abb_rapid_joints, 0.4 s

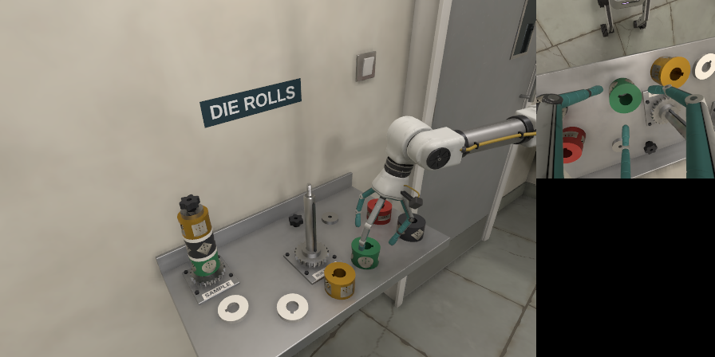R joints 95 67 -96 134 82 -73 20, 494 -212 885, 15 17 -97, 65 72 23, 98, tips 0 -55 200, 47 27 199, -48 28 199. Torso joints 308. Base. Camera 67 322 1444, 76 -43 -48, -54 -84 -10
MoveAbsJ [94.6,67.2,-96.5,134.1,81.6,-73.5,19.9], vmax, fine, tool0;
g_MoveTo 97.6;
Set_thumb [0.0,-55.4,199.6];
Set_index [47.5,27.2,199.3];
Set_middle [-47.9,27.8,199.4];
Set_torso [308.3];
Set_base [0.0,0.0,0.0];

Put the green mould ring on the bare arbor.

MoveAbsJ [93.4,67.0,-97.2,133.7,79.9,-72.5,20.0], vmax, fine, tool0;
g_MoveTo 92.2;
Set_thumb [0.0,-50.4,199.6];
Set_index [42.5,25.2,199.3];
Set_middle [-43.9,24.8,199.4];
Set_base [0.1,-0.1,0.0];
